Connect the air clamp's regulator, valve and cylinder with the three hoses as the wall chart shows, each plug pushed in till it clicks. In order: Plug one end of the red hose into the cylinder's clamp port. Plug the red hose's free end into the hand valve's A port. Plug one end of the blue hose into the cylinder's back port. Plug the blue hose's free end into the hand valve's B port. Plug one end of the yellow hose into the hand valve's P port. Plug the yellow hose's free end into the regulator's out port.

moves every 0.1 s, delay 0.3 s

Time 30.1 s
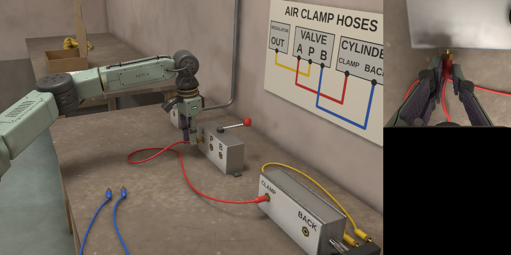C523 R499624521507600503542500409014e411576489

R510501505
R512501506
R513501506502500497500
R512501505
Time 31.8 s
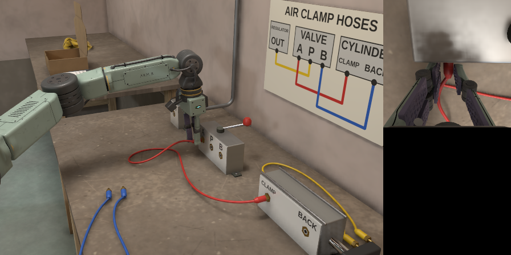C523 R502624522508600503542500409023e414576488

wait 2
R499490499500499500500
R496480496501498500500
R489476489503494497500
R482478482506489494500
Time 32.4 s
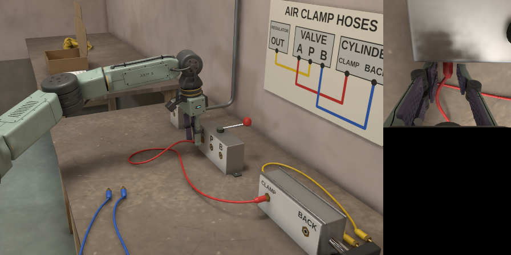C523 R502624522507600503542500409029e414576488

R478484478506486492500e451487505
R479491476505485491500
R479495476504484491500
R479497476503484492500
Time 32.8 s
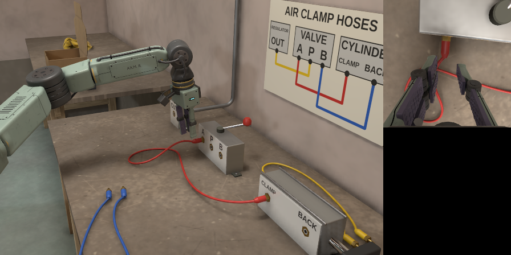C523 R496614517513599511553503415029e405571489

R479498475502484492500
R479498474501484492500e469494496
R479499474499484493500
R478499473498483493500
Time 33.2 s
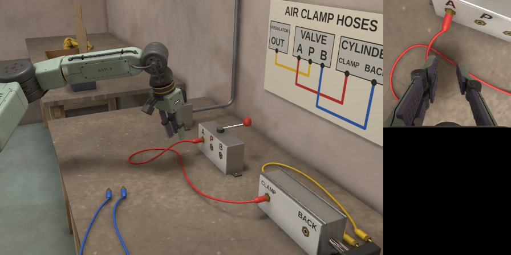C523 R487612506522595522571500430029e386568490

R477500473497483493500
R477500472496483494500e477496494
R477501472495483496500
R477501472494483497500
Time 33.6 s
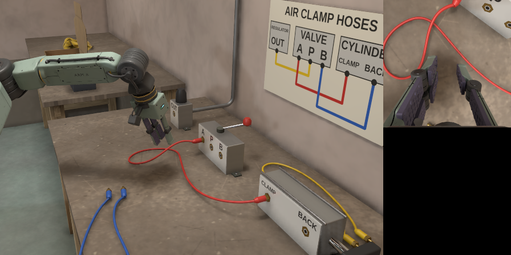C523 R478611495527592527586490450029e374566488

R477503472493483497500
R478504473493483498500e488497495
R478506474492483500500e491493494
R478506474492484502500
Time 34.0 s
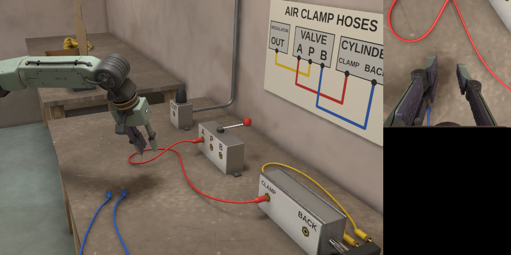C523 R467611483526592528595481474029e365565486

R479507475492484503500
R481508476492485504500
R484508480492487505500
R488506486494491504500
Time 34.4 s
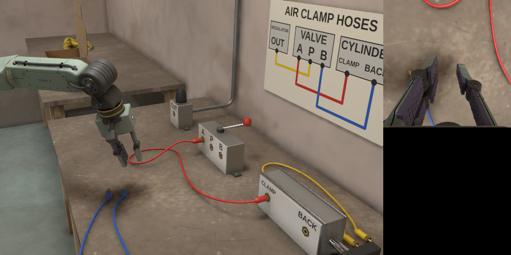C523 R457614471520595524598480501029e360563483

R494504493497496502500
hold
hold
hold
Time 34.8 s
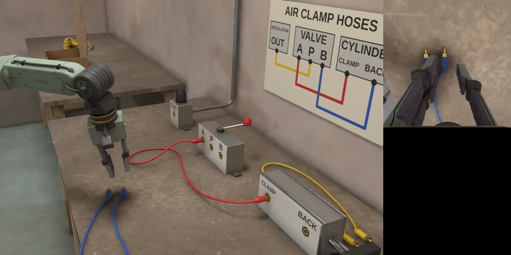C523 R451617464511598517597486519029e359562483

hold
R502507499498499503500
R504516498497499506500
R506527498496498508500e523501508
R505533498496498508500e524504508
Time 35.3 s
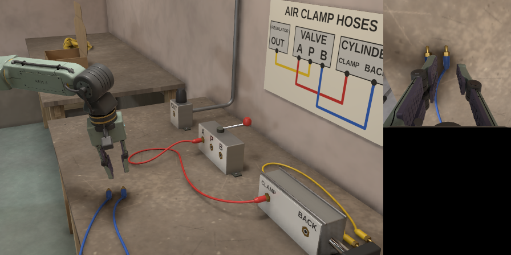C523 R451617463510598517597486519029e359562483

R503529498497499506500
R502521499
R501513499
R500507499
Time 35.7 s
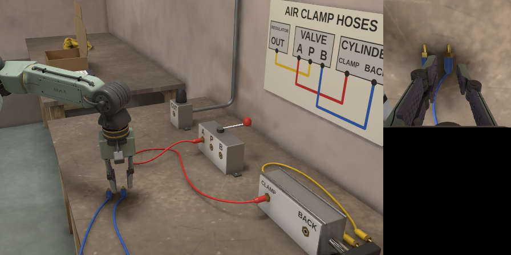C523 R453629462498599511597499522029e368563486

R500503500
hold
R500500500500500500471
hold
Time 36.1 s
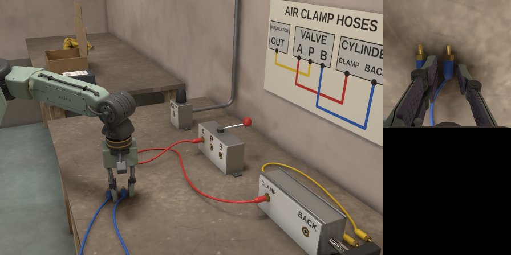C523 R454634462497599510597500522029e371566487

hold
hold
hold
hold
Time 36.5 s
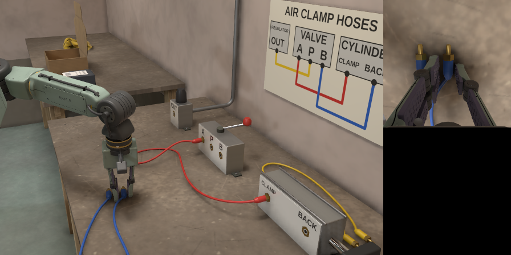C523 R454634462497599510597500522020e371566487

hold
hold
hold
hold
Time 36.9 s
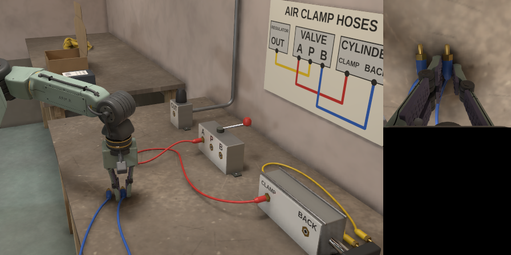C523 R454634462497599510597500522014e371566487

R502490499500501499500
R506478496500503498500
R516470489501508495500
R526469481502513492500e514490500
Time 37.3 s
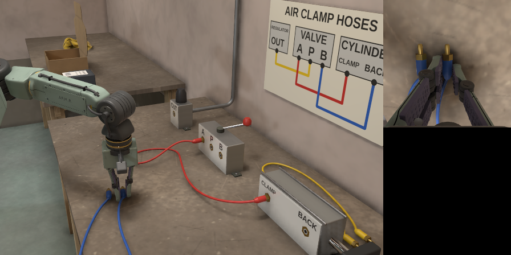C523 R454634462498599510598500522014e371566487

R532474477502515490500e519491500
R534480476502516490500
R535486476503516491500
R536489475503517491500
